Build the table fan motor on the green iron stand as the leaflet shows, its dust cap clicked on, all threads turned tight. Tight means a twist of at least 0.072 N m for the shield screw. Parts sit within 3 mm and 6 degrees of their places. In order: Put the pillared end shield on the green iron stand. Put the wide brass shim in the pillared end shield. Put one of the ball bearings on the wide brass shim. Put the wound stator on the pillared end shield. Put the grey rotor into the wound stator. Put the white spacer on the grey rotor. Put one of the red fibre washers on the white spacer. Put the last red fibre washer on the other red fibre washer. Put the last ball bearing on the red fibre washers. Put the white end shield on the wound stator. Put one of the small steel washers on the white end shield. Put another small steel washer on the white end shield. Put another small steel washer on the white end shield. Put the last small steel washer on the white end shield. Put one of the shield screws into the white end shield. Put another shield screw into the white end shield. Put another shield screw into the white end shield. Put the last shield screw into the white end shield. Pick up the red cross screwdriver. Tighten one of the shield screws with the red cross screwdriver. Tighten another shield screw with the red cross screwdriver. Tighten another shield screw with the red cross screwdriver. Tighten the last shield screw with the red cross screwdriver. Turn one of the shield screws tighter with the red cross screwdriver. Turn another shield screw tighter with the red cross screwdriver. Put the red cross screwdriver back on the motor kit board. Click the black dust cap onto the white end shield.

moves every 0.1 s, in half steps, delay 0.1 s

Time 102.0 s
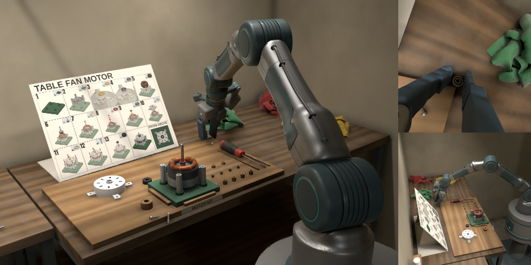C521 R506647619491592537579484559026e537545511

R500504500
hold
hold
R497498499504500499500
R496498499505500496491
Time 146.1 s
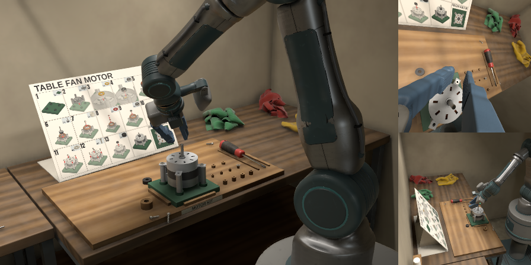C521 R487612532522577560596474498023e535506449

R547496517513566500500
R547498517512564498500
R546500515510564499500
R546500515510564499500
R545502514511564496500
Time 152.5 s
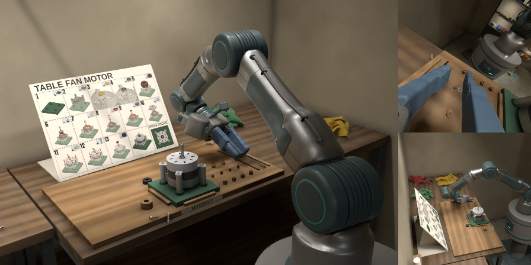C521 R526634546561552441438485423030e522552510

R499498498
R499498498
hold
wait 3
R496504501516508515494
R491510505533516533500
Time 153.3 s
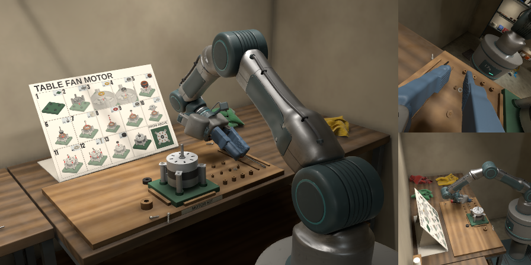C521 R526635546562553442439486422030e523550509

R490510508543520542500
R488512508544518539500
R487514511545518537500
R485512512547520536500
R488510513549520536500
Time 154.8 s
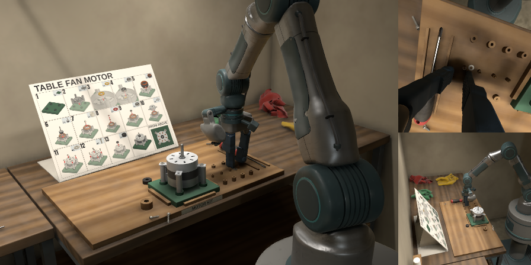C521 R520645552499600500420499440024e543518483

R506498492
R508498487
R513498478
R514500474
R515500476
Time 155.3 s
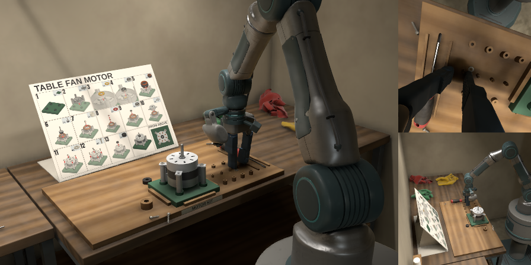C521 R522645550499600500420499440024e544516482

R515500476
R517500475
R518500472
R517500475
R518500474
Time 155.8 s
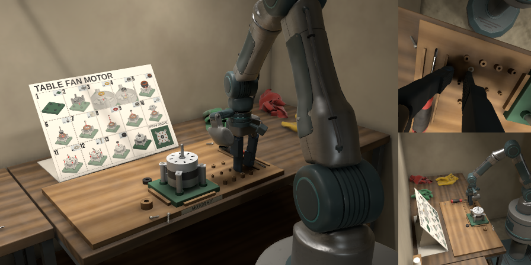C521 R525645544499600500420499440024e546514478

R517500475
R518500474
R517500475
R517500475
R515500478
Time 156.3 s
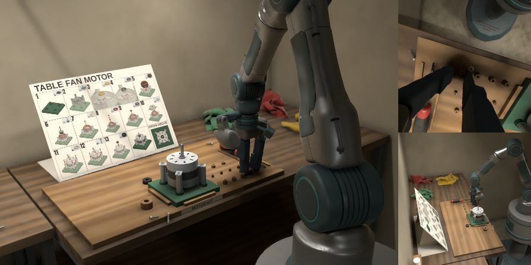C521 R529645539499600500420499440024e548512474

R511500483
hold
hold
hold
hold
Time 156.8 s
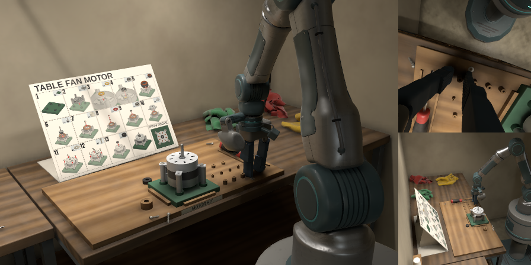C521 R531645536499600500420499440024e549511472

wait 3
R500498500502500499500
R498494501
R498484494
R498476484
R499480467500502500500
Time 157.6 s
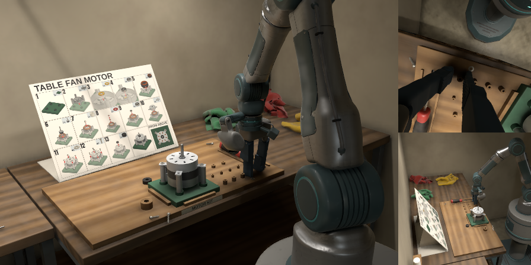C521 R531644536500600500420500440024e549510471

R498494458500504500500
R499508468500504500500
R500514487
R501514497
R500510500
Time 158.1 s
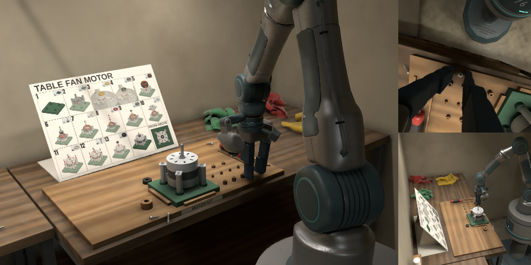C521 R531644529500600500418500442024e550509467

R502504499
R504500501
R507500502
R508500504
R517500511
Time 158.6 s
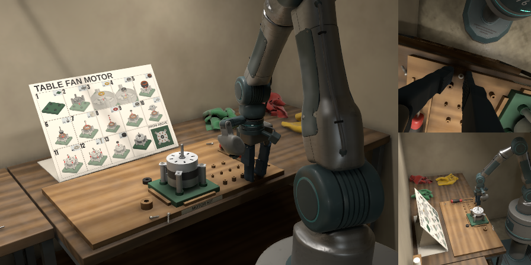C521 R532645529500600500418500442024e550509468

R528500518
R533500520
R535500521
R533500522
R533500522
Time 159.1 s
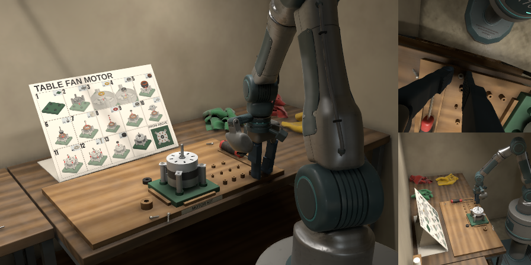C521 R537645533499600499418499442024e552510470

R533500520
R533500520
R533500522
R533500520
R532500518
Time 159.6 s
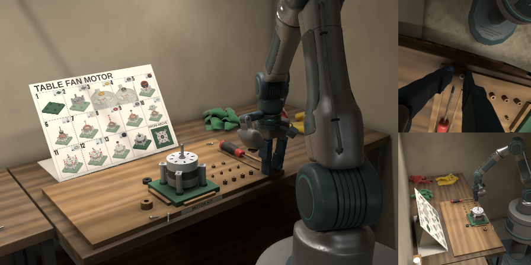C521 R545645539499600500418499442024e555511474

R531500521
R524500515
R517500511
hold
hold
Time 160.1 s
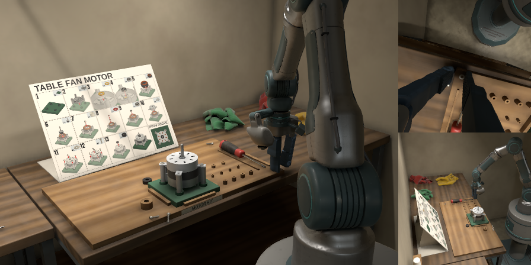C521 R552645544500600500418499442024e557512477

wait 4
R499498496
R496494495
R496482495500506500500
R497470497500512500500
R498468501500530500500
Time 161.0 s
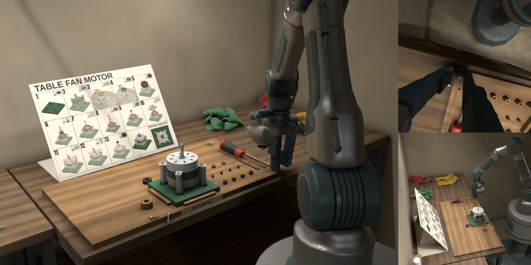C521 R552644543500600500418500443024e557512476

R498474501500546500500
R498484501500556500500
R496492501500556500500
R497500503500556500500
R497508503500556500500
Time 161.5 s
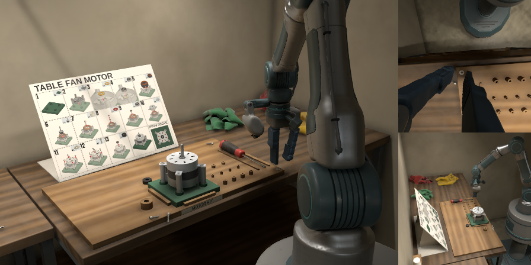C521 R551639544500600500402500482024e557511474

R498518501500548500500
R497524499502536499500
R499522498503520501500
R499514498
R499508498
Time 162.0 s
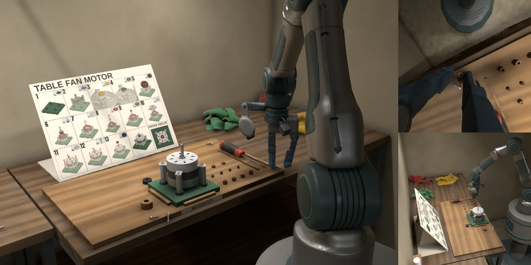C521 R551643545500600500401500514024e557512477

R499504498
R503500497
R505500496
R508500497
R508500497499500498500
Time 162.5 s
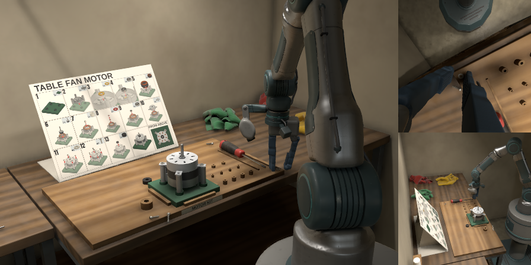C521 R551645545499600500401499514024e557513477

R509500497
R511500496
R511500494
R511500494
R511500494
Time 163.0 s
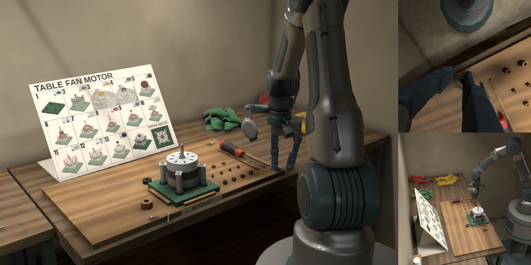C521 R553645545500600500401500515024e558513477

R511500496
hold
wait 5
R501500497
hold
R503500497
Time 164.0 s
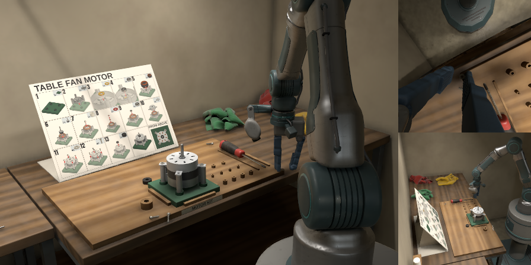C521 R555645544500600500401500514024e558512477

hold
hold
R501500497
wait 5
R497500499
R495498498500498500500
R495492498496488501500
R496484495489476504500
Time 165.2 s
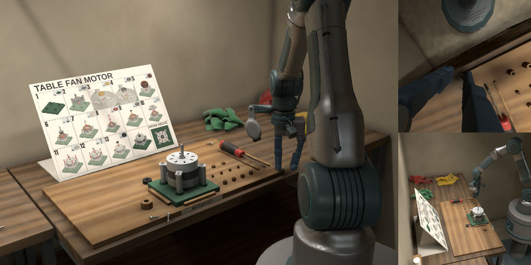C521 R555645544500600500401500514024e558512477

R500482494481460505500
R501488491474446503496
R501494491470438500500
R503494490470438498500
R505492490471438496500
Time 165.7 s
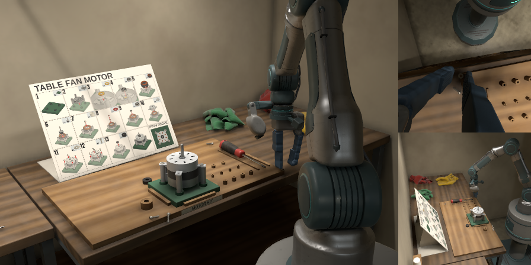C521 R555642543501598482403497478020e558516483

R506492492471438491500
R506494494472438487500
R506494494473440484500
R508492493474440482500
R509490495478440480500
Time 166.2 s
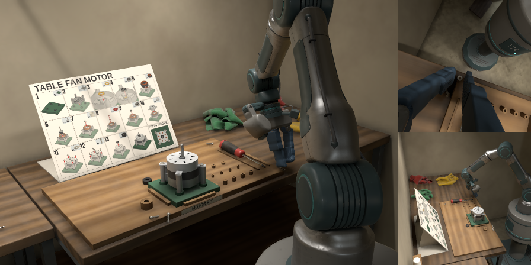C521 R557641542527589463431491428020e550523493

R508492497479438478500
R508492499482438474500
R508494499485438471500
R508492499488442472500
R504494501494462483500
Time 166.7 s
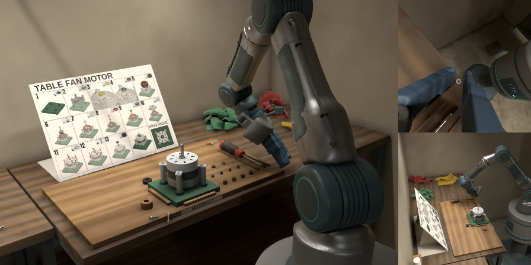C521 R559640542562574474475487404020e539525493

hold
hold
hold
hold
hold
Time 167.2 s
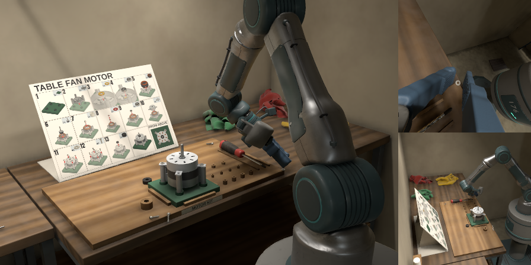C521 R559639542568571480486486402020e538525492

R499496498499500498500
hold
R499498498500500500500
hold
hold
hold
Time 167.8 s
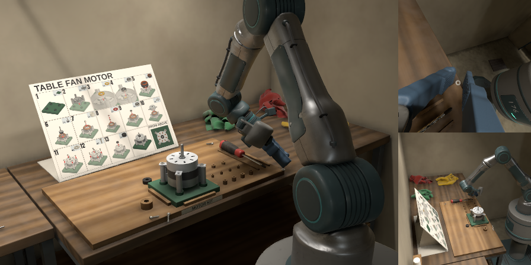C521 R559639542568570480486486402020e538525492

R509510495500500500495
R517520494
R515522495
R506516498
R499510498502500499500
R499506498
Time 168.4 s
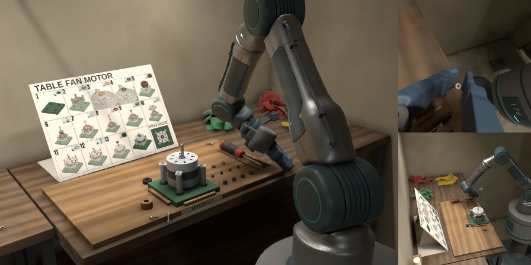C521 R562644542568570480486486402015e538527495

R499502496
hold
R499498498
R499498498500500500494
hold
